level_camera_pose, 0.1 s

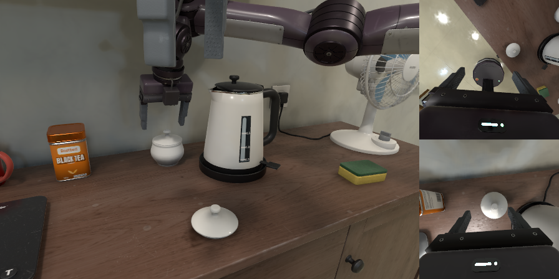R -109 194 615, -15 94 30, 90 1 43, 85. L -14 7 244, 0 100 0, 32 0 95, 110. Camera 1117, 1 36 93, 100 -4 0
R473549404485594530590501543085 L496502311500600500532500595110

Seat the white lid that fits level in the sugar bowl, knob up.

R470546395485594531590500543085
